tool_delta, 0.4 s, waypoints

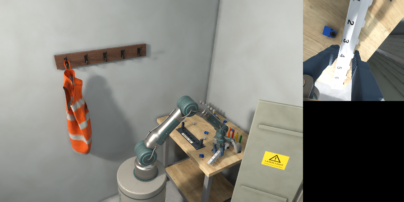R 532 1167 1250, 15 99 -1, 72 -12 -69, 39. Base. Camera 1218, 0 49 87, 100 0 0

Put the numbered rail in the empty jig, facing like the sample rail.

R520434447484546471462 B500500500
